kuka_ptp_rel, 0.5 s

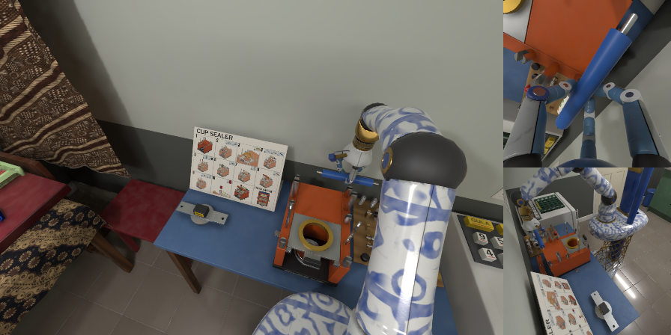R joints -4 39 -3 77 2 62 -1, 616 13 1016, 3 -1 -100, 100 1 3, 24, tips 0 -26 148, 12 12 144, -12 12 145. Torso joints 580. Base. Camera 17 176 1605, 66 21 -72, 31 -95 0

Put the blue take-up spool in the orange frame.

PTP_REL {A1 -5.81, A2 3.90, A3 0.73, A4 -1.80, A5 -0.25, A6 -0.66, A7 6.55}
GRIP(9.2)
